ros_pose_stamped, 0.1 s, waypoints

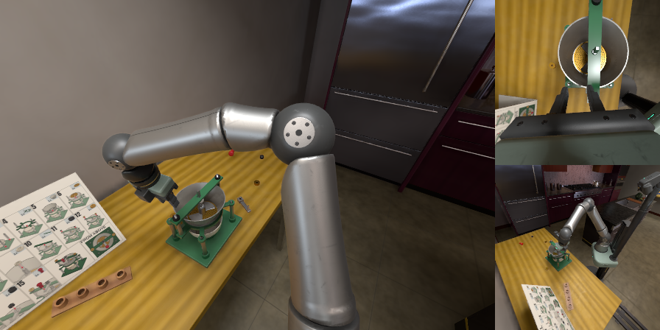R 485 239 232, 21 -19 -96, -64 -77 1, 35. Base. Camera 15 127 703, 75 -21 -62, -26 -96 0
pose: {position: {x: 0.4847, y: 0.2386, z: 0.2317}, orientation: {x: 0.932, y: -0.334, z: 0.131, w: 0.054}}
gripper: {position: 0.0353}
base: {forward: 0.0000, left: 0.0000, turn_left: 0.000}

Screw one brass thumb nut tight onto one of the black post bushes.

pose: {position: {x: 0.5553, y: 0.2681, z: 0.2106}, orientation: {x: 0.956, y: -0.283, z: 0.072, w: 0.035}}
gripper: {position: 0.0403}
